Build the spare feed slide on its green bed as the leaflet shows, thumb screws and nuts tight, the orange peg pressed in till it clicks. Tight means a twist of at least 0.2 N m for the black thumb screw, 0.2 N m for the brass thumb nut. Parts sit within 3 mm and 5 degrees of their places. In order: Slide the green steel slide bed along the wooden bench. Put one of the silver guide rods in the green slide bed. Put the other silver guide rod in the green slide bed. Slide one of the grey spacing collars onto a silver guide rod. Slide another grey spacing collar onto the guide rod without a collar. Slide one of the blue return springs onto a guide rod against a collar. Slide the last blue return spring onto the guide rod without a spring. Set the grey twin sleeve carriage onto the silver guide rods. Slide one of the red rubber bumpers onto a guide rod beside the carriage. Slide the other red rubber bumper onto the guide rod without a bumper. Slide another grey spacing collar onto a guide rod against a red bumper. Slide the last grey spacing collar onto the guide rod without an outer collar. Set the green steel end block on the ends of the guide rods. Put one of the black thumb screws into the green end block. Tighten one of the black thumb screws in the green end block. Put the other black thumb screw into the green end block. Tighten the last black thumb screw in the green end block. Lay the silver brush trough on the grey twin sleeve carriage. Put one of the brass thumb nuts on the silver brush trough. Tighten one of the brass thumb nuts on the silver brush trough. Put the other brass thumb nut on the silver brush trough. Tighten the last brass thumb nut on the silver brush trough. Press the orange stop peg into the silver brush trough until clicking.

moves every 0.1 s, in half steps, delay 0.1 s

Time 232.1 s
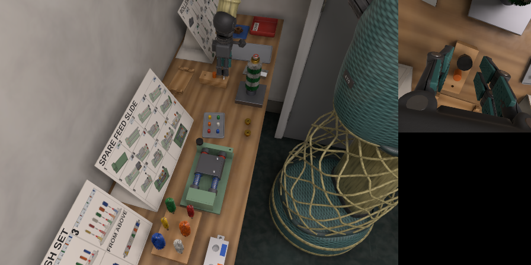C554 R514729497500600500476500403047e550565545

R502518500
R500510498
hold
R500500500
R502500500500500500460
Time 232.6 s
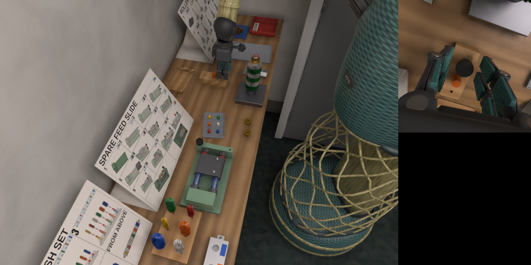C554 R515733497499600500476500403047e546569543

R502500500500500500460
R500500500500500500460
R500498498500500500472
hold
R500500500
R500500500
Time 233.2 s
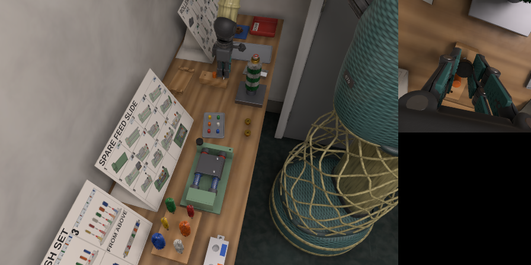C554 R515733497499600500476500403024e546568543

hold
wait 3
R500482498
R500462498
R499442494500496500500e543472520
R493432483500488500500e545472522
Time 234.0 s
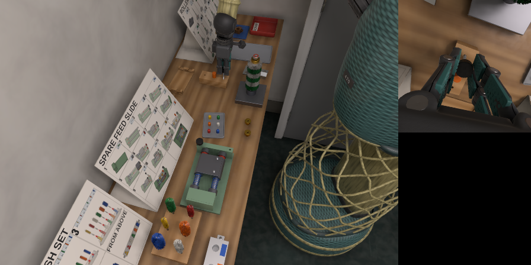C554 R514728497499600500476500403024e549566544

R470436451502468500500e520486508
R448446420502448500500
R441456401500436498500
R449466390500430498500e455518466
R473480381498428500500e448518451
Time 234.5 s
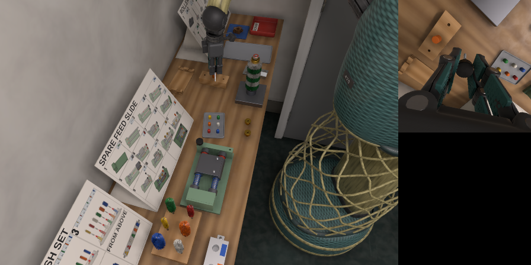C554 R504712478500600501519501402024e551563543

R493492375498428500500e443516437
R500500370498428500500e442518430
R502502369498428500500e443520425
R504502371498426500500e447522423
R508500372498426500500e451524422
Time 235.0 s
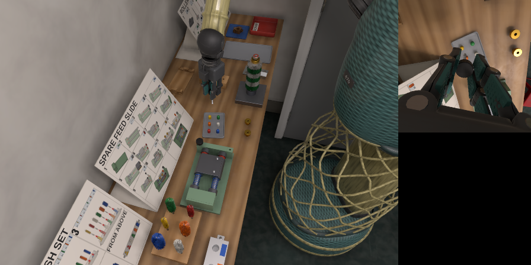C554 R502710443500600501578501437024e536567524

R523502376498428500500e457524423
R538502379498428500500e463520422
R551500382498428500500e468518418
R556504390498430498500e472518418
R548514411500444498500e474520428
